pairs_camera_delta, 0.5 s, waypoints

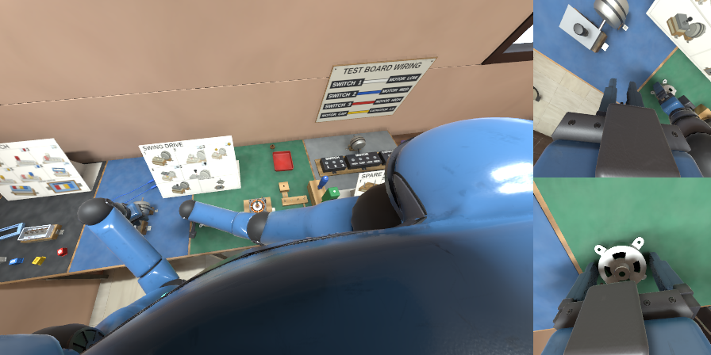R -298 205 891, -1 36 93, 100 -6 3, 94. L -494 166 699, -12 33 94, 82 -50 28, 22. Base. Camera 1740, 0 -49 -87

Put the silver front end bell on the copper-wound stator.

R: position x=+0 y=+0 z=-1 rotation rx=+0.0 ry=-0.1 rz=-0.1 grip=-42 | L: position x=+0 y=+0 z=+0 | base forward=+0 left=+0 turn_left=+0.0
